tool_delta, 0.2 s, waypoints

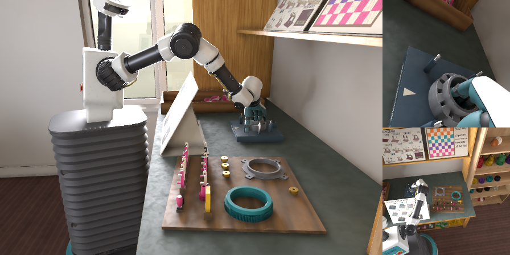R 256 421 1161, 0 100 0, 41 0 91, 94, tips 15 -12 123, 21 103 125, 4 93 125, -12 98 121, -37 121 88. Base. Camera 477, -1 34 94, 100 2 0

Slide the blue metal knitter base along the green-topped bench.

R500491500500500497500t500500500i500505498m500500500r500501500l500500500 B500500500
